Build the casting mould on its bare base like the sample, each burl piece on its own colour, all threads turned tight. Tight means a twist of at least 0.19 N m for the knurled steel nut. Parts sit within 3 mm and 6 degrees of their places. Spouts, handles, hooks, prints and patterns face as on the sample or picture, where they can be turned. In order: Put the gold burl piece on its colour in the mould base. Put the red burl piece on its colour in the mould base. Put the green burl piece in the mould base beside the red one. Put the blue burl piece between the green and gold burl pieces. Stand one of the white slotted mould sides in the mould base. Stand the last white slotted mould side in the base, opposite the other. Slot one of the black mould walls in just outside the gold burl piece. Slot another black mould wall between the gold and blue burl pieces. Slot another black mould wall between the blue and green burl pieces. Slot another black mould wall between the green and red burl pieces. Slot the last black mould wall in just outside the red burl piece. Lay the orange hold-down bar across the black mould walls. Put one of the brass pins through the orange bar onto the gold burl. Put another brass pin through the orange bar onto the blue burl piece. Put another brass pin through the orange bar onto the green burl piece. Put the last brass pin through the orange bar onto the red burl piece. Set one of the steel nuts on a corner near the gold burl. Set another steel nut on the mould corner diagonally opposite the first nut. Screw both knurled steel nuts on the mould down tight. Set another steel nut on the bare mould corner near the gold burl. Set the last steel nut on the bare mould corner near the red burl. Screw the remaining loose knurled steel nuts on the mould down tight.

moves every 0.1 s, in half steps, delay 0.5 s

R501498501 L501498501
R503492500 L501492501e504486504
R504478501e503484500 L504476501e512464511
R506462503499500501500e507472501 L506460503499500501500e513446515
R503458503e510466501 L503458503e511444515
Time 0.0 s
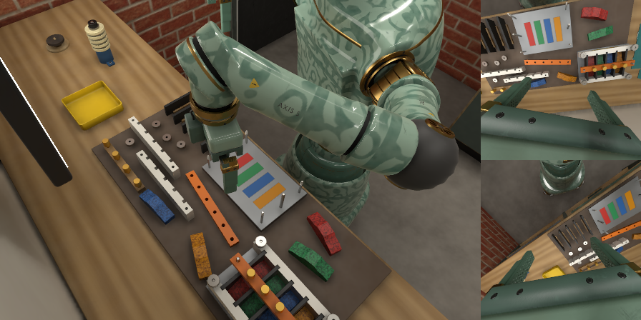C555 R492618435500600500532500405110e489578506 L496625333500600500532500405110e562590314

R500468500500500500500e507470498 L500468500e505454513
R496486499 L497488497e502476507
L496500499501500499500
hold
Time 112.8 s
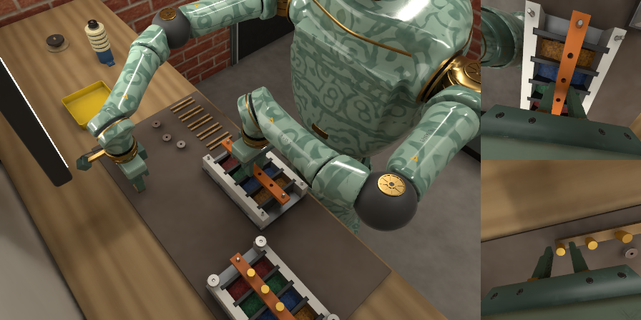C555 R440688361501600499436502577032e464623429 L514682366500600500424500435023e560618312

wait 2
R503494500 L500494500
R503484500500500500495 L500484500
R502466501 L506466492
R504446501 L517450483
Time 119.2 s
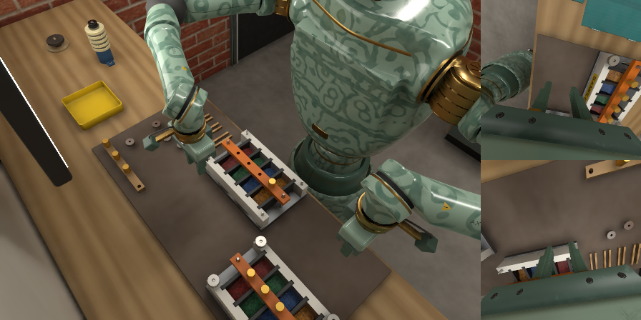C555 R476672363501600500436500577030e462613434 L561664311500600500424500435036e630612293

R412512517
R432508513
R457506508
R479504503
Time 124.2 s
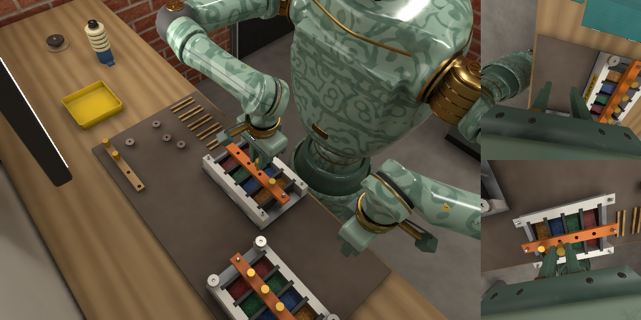C555 R517667362500600500436500577017e470613418 L561664311500600500424500435036e630612293

hold
R502506501
R500512503
R500516503
R500516500
R500516500
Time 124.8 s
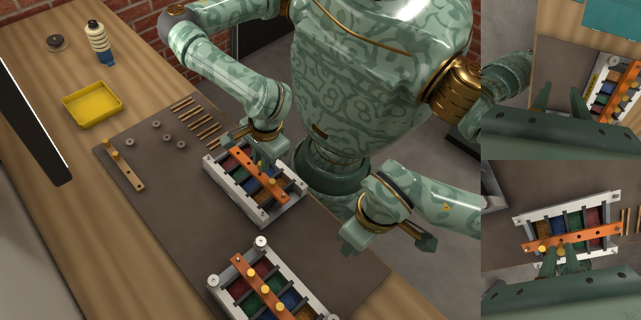C555 R518669362500600500436500577017e470615417 L561664311500600500424500435036e630612293

R500518500
R502518501
R502514501
hold
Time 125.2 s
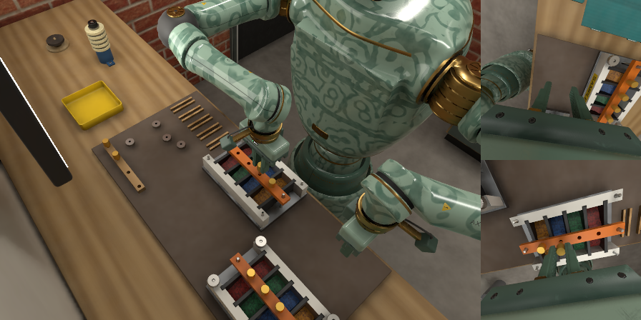C555 R518671362500600500436500577017e470616418 L561664311500600500424500435036e630612293

R500502500
hold
hold
R500500500500500500513
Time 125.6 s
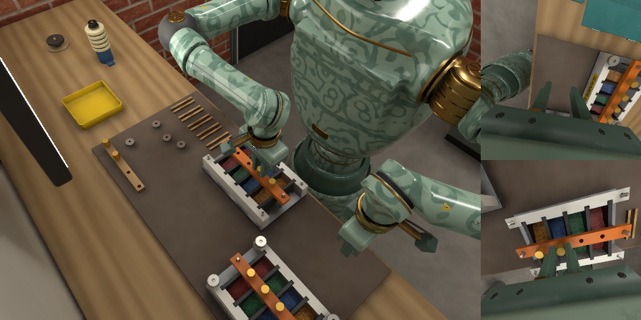C555 R518675362500600500436500577017e470619417 L561664311500600500424500435036e630612293

hold
hold
hold
R500492503
R500482503
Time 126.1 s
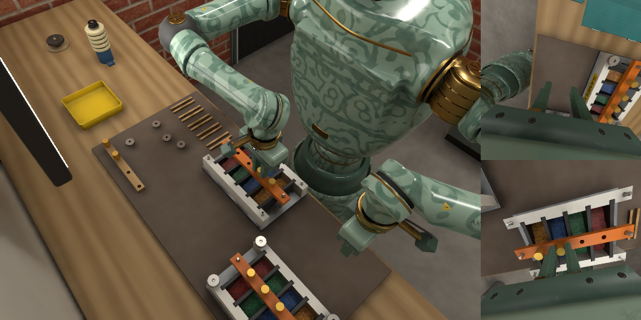C555 R518676362500600500436500577017e470619417 L561664311500600500424500435036e630612293

R496462502
R490442502
R465446507
R429472516
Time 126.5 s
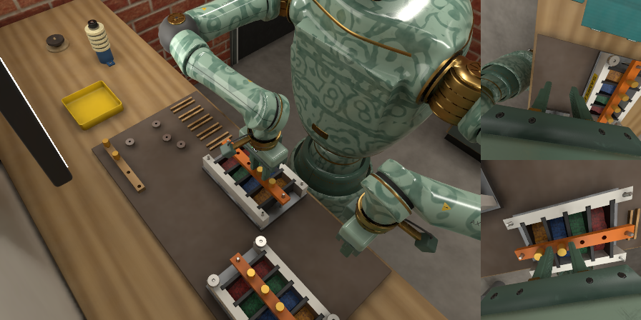C555 R517676362500600500436500577030e470619417 L561664311500600500424500435036e630612293

R401498524
R391512526
R390518525
R391518523
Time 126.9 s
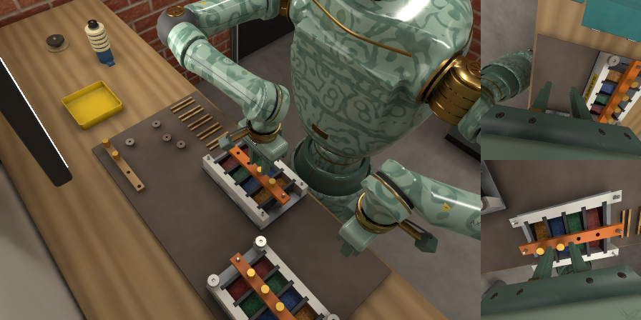C555 R516669362500600500436501577030e470614418 L561664310500600500424500435036e630612293

R391518526
R391518526
R390518525
R391516523499500502500
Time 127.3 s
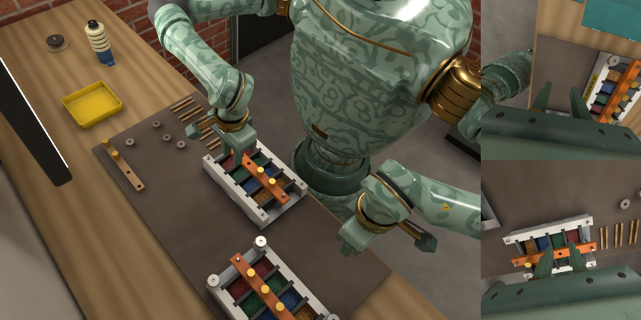C555 R498667366501600500436501577030e463612431 L561664311500600500424500435036e630612293

R391518523
R391518523
R391518523
R391518523
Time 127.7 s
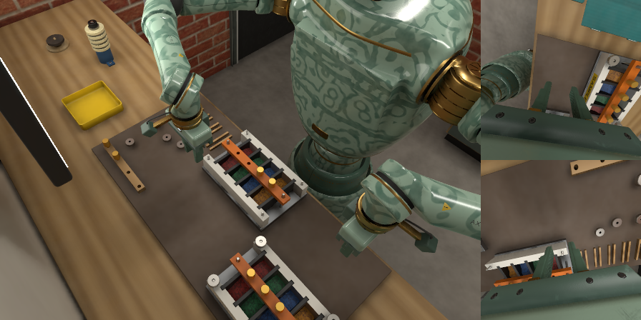C555 R474671371501600500436501577030e459613443 L561664311500600500424500435036e630612293

R398516521
R409514520
R430510514
R455506509
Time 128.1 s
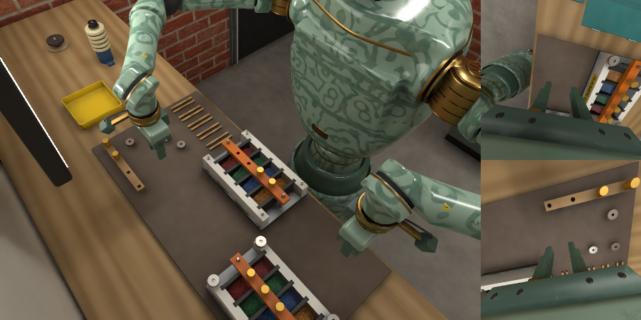C555 R450674376501600499436501577030e458614449 L561664311500600500424500435036e630612293

R476502503
hold
hold
hold
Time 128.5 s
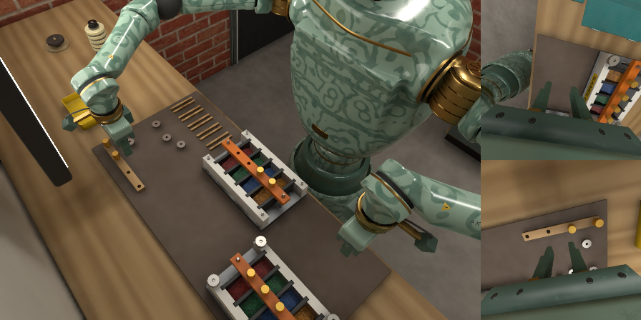C555 R429678380501600499436501577030e458616447 L561664311500600500424500435036e630612293

R502508501500500500503
R500518503
R500528500
R500532500
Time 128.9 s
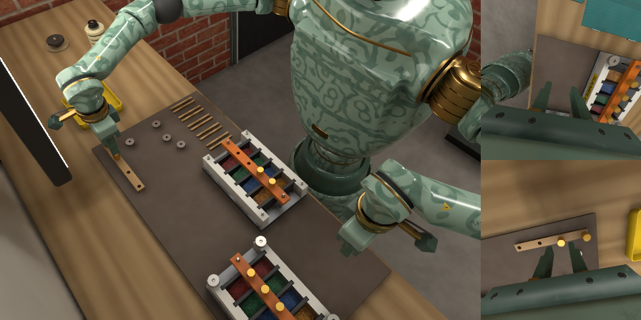C555 R422679382501600499436501577030e458617445 L561664311500600500424500435036e630612293

R502530501
R502522501
R500510500
R500504500
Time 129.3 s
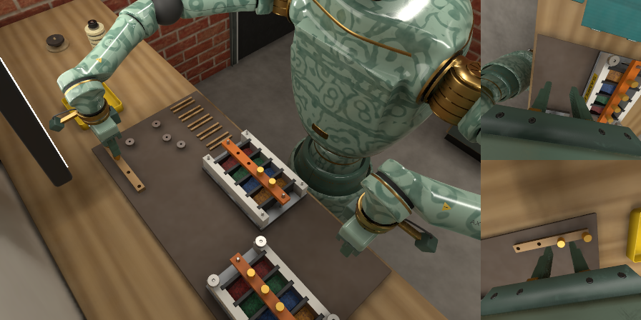C555 R422681382501600499436501577033e458618445 L561664311500600500424500435036e630612293

hold
hold
R502498501499500502480
hold
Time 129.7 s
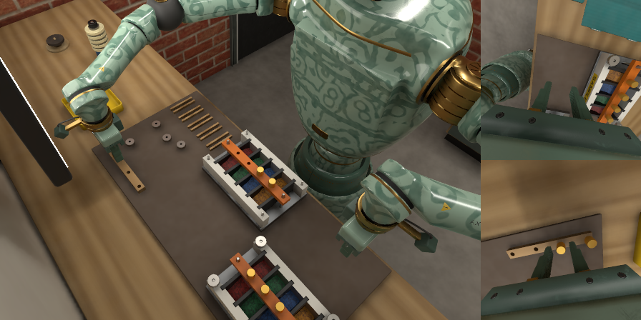C555 R422687382501600499436501577033e459621444 L561664311500600500424500435036e630612293

hold
hold
R500496500
R502488501500500500495
